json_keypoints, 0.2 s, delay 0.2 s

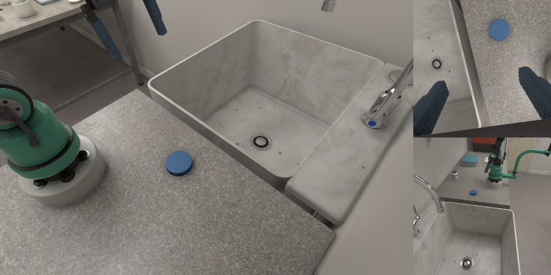R 207 -57 1098, 7 -31 -95, -99 6 -10, 76. Camera 35 -388 1274, 43 47 -77, 70 -72 -4
{"arm": {"points": [197.8, -20.4, 1211.4, 254.4, -60.1, 1102.2, 159.0, -54.8, 1093.0]}}

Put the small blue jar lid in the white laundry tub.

{"arm": {"points": [183.5, -81.5, 1146.1, 238.0, -104.4, 1031.1, 142.3, -110.7, 1027.1]}}
